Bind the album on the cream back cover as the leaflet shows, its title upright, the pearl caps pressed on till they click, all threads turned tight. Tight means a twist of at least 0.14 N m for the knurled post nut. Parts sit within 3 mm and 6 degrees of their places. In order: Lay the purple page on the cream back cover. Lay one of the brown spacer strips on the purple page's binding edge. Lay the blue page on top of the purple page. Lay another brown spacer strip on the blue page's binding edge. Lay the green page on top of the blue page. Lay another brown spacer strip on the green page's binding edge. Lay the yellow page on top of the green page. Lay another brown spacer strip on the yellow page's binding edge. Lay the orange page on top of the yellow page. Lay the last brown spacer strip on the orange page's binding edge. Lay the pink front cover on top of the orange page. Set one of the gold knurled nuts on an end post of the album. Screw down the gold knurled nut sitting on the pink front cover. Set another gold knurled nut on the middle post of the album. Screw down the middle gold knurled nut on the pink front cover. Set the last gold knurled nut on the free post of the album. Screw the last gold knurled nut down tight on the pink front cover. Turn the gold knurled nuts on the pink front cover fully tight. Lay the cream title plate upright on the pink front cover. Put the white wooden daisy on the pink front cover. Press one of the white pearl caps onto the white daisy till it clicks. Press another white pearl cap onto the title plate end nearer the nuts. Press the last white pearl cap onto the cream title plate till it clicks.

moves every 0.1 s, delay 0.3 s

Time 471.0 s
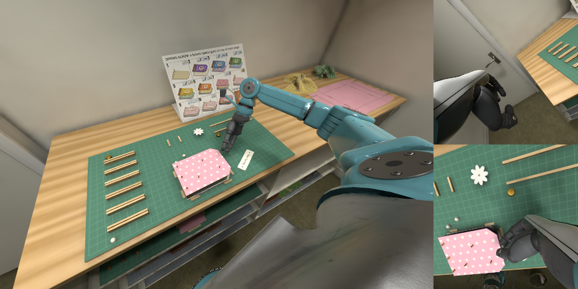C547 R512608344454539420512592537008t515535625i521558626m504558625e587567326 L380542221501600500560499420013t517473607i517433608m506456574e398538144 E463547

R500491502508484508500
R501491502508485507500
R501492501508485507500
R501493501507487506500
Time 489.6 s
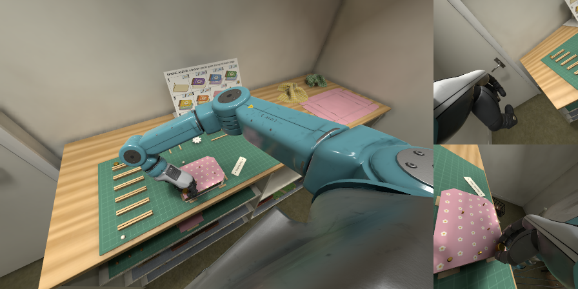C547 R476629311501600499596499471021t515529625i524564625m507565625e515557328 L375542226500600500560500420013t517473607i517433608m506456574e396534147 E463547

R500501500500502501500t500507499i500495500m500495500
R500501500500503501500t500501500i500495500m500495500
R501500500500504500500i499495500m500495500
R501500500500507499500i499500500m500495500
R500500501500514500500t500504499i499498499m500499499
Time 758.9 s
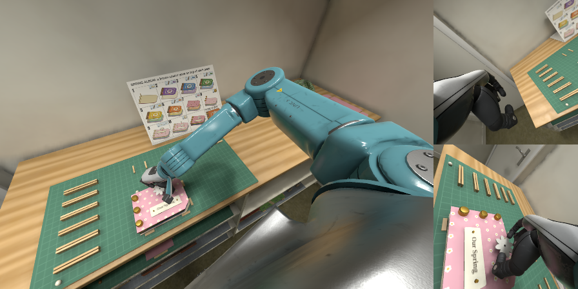C547 R455630312501600501404501529025t517520606i517574608m506544565e536550337 L375542226500600500560500420013t517473607i517433608m506456574e403523141 E463547

hold
R501502501495500502500
R502503502491500505500
R502504502493500504500
R501505501496500502500
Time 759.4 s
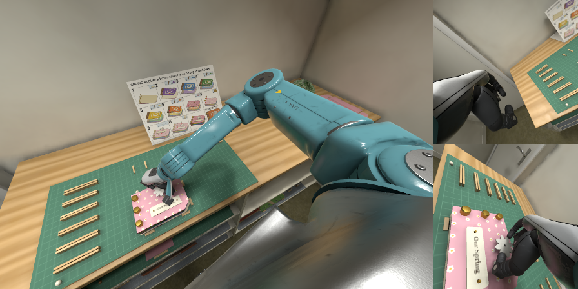C547 R455631312501600500404501529025t517520606i517574608m506544565e536551337 L375542226500600500560500420013t517473607i517433608m506456574e403523141 E463547

R500506500
R500506500
R500504500
hold
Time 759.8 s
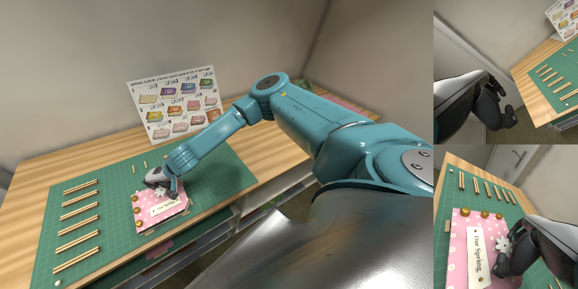C547 R455633312496600491404499529025t517520606i517574608m506544565e540553338 L375542226500600500560500420013t517473607i517433608m506456574e403523141 E463547

hold
hold
hold
Rt500501500i500498499
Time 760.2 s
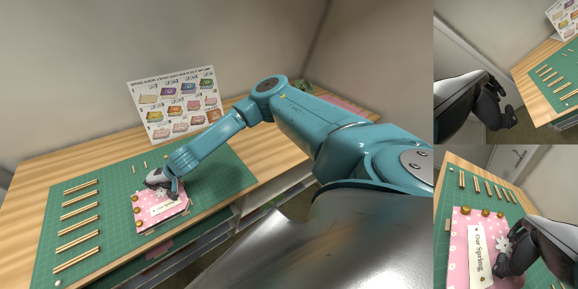C547 R455634312496600491404499529025t517520606i517574608m506544565e540555338 L375542226500600500560500420013t517473607i517433608m506456574e403523141 E463547

Rt501500500i500499500
Rt500499500i500501500
Rt499498500i500502500
Rt499497500i500504500
Rm500499505
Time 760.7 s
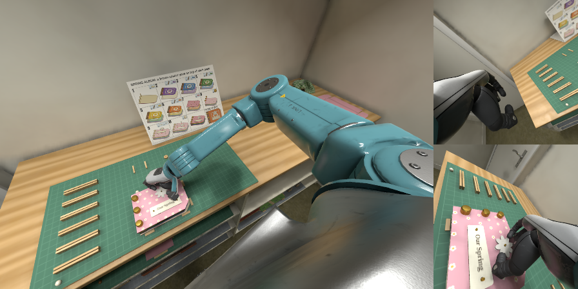C547 R455634312496600491404499529025t517519606i517574608m506544565e540555338 L375542226500600500560500420013t517473607i517433608m506456574e403523141 E463547

Rm500499507
Ri499500500m500500506
R500498500m500500504
R500495500m500500503
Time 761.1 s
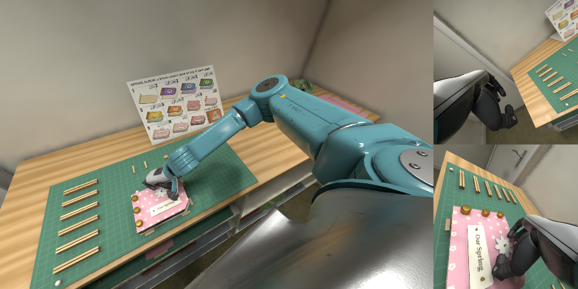C547 R455634312496600491404499529029t516517607i517578608m506544566e540555338 L375542226500600500560500420013t517473607i517433608m506456574e403523141 E463547

R500490500
R500485500
R500485500e501487502
hold
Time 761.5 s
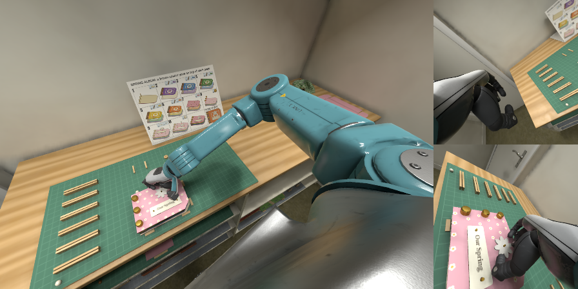C547 R455633312496600491404499529029t516517607i516578608m506543573e540554338 L375542226500600500560500420013t517473607i517433608m506456574e403523141 E463547

hold
hold
R500500500
R496495502501499500500t500506500i500494500
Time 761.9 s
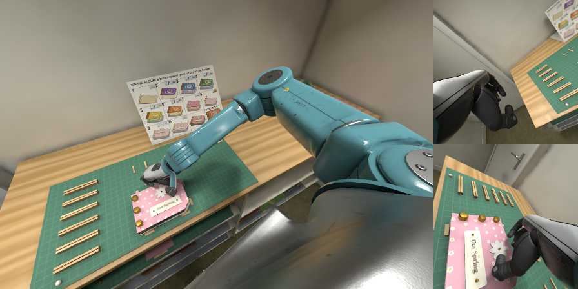C547 R455628312496600491404499529029t516517607i516578608m506543574e541550338 L375543226500600500560500420013t517473607i517433608m506456574e403523141 E463547

R490488506501497500500t501511500i501489500
R480485512502492499500t501511500i501488500
R470489518504487498500t501508500i501495500
R465499520505486498500i501495500
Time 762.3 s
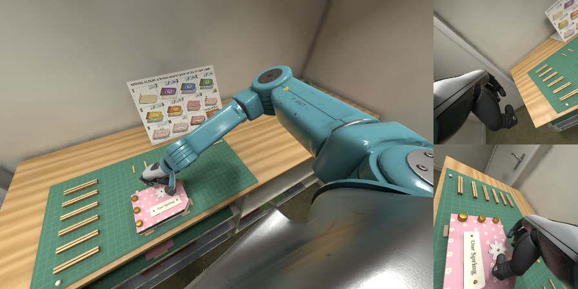C547 R454627313496600492404499528024t516520607i516574608m506543574e540550338 L375542226500600500560500420013t517473607i517433608m506456574e403523141 E463547

R467511519505488499500t500503500e464491488
R475520515504491500500t499495499i500498499e469501488
R485523510502495501500t500498498i501495498m500500498
R492523506501497500500t501502500i500499500m500500501
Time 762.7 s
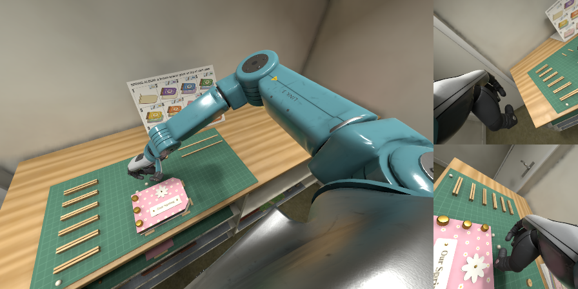C547 R442624320500600497401500511009t517530607i518565608m506543574e529541336 L375543226500600500560500420013t517473607i517433608m506456574e403523141 E463547

R494521504501498500500t501501500m500500501e495521496
R496516502t500500501e500520498
Rt499500500i500499500
Rt500503499i500497499m500500499
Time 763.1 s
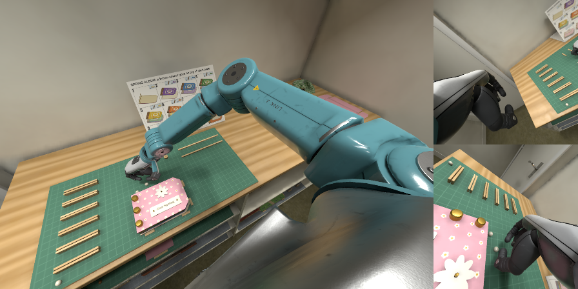C547 R435634324500600500400500503008t518530606i518562607m506543574e519544332 L375542226500600500560500420013t517473607i517433608m506456574e403523141 E463547

Rt500501500i500499500m500501500
Rt501501500i500501500
Rt500500501m500500501
hold
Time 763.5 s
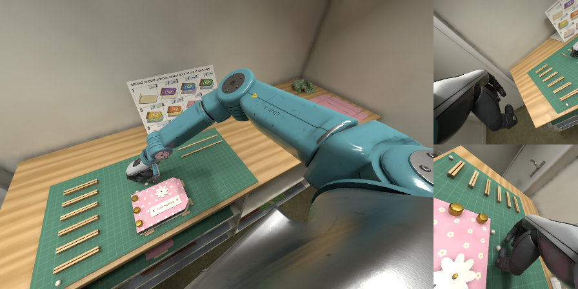C547 R435637324500600500400500502006t517531606i518561607m506543574e519549332 L375542226500600500560500420013t517473607i517433608m506456574e403523141 E463547

hold
R499506501
R499512501
R500513500
R500510500
R500506500
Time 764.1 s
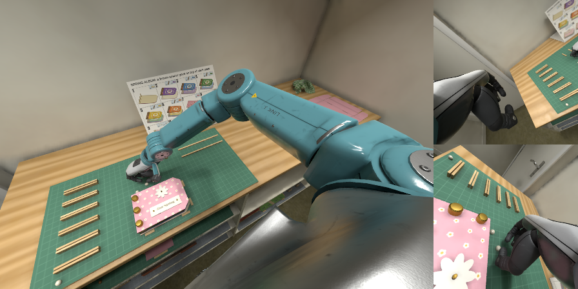C547 R434637325500600500400500502007t518531607i518562607m506544574e519550331 L375542226500600500560500420013t517473607i517433608m506456574e403523141 E463547

hold
hold
hold
Rt500505500i500496501
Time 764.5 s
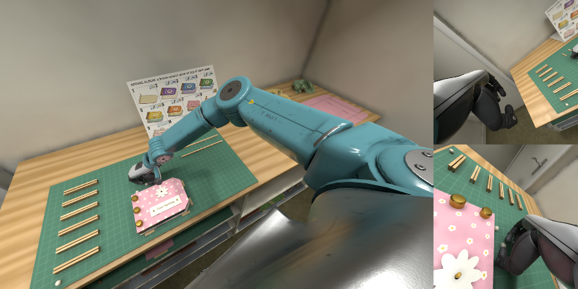C547 R435642325500600500400500502007t518531607i518562607m506544574e518553330 L375542226500600500560500420013t517473607i517433608m506456574e403523141 E463547

hold
Ri500495500
Rt500502500i501494500
Rt500500499i500497500
Rt500499498i500498498m500500499
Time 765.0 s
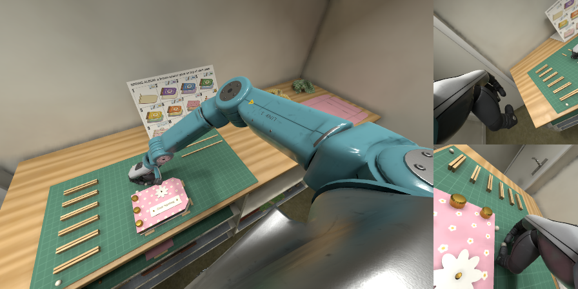C547 R434642325500600500400500502001t518535607i518559608m506543574e518553330 L375542226500600500560500420013t517473607i517433608m506456574e403523141 E463547

Rt501502497i501497497m500500497
Rt501504497
R500496500t501506498i501495498m500500497
R500488500t500506498m500500497
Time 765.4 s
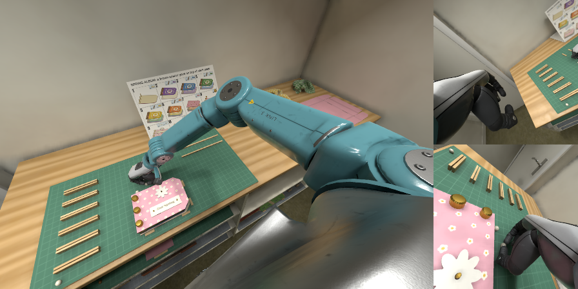C547 R435642325500600500400500502001t518534606i518557608m506543574e518553330 L375542226500600500560500420013t517473607i517433608m506456574e403523141 E463547

R502479499i501494497m500500497
R505472496m500500497
R514471491m500500497
R526474484500500499500
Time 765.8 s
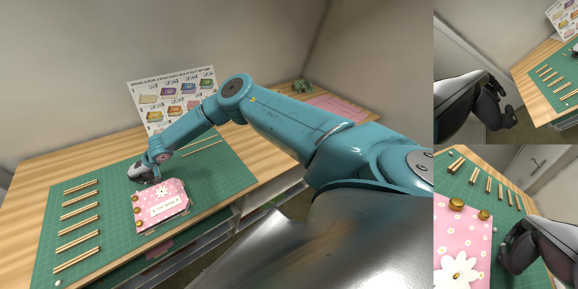C547 R435639325500600500400500502001t518535606i519557608m507544570e519552331 L375542226500600500560500420013t517473607i517433608m506456574e403523141 E463547

R534484479m500500497e529489511
R536496478501501499500e528499509
R530505481
R521510487m500501498
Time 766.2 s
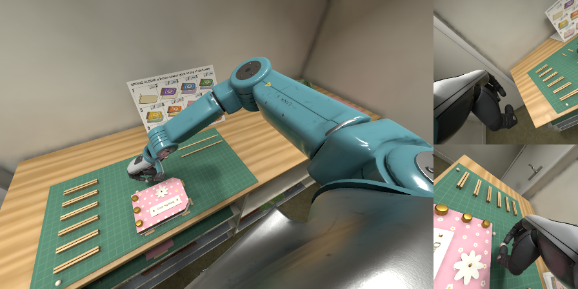C547 R441628321500600500400500503001t518535606i519557608m507544567e526544335 L375543226500600500560500420013t517473607i517433608m506456574e403523141 E463547

R511509493
R504505497
hold
hold
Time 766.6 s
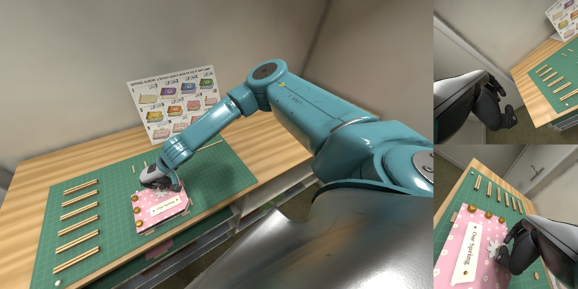C547 R454629313501600502400501504001t518535606i519557608m507544563e536546338 L375542226500600500560500420013t517473607i517433608m506456574e403523141 E463547

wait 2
R500502501
R500504501
R500505501
R500505500
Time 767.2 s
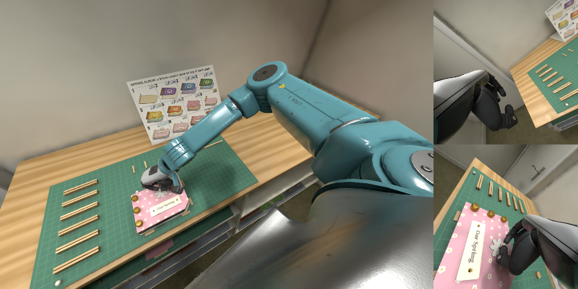C547 R454630313501600501400501503001t518535606i519557608m507545563e537547338 L375542226500600500560500420013t517473607i517433608m506456574e403523141 E463547

hold
hold
R500500500
hold
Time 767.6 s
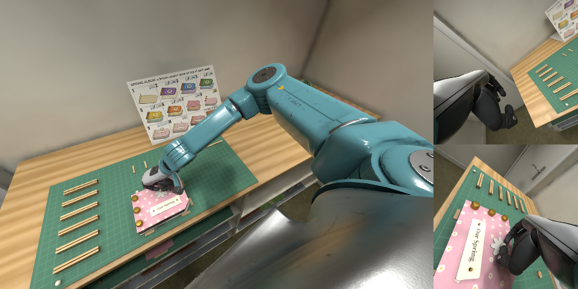C547 R454632313501600501400501503001t518535606i519557608m507545563e537549338 L375542226500600500560500420013t517473607i517433608m506456574e403523141 E463547

hold
R500496500
R500493500
R500494500
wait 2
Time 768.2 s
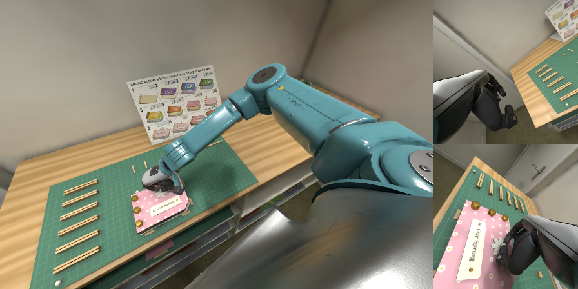C547 R454631313501600501400501503001t518535606i519557608m507545563e537549338 L375542226500600500560500420013t517473607i517433608m506456574e403523141 E463547

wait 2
R500502500
R500504501
R500505500
R500505500
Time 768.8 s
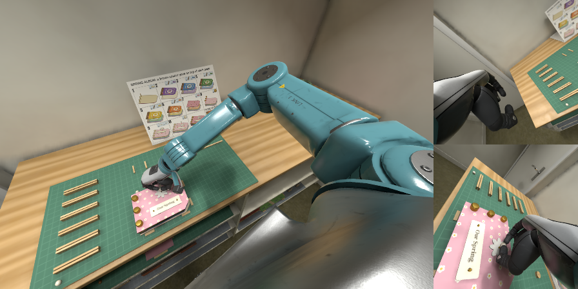C547 R454630313501600501400501503001t518535606i519557608m507545563e537548338 L375542226500600500560500420013t517473607i517433608m506456574e403523141 E463547

hold
hold
hold
R500503500t500507497i502491495
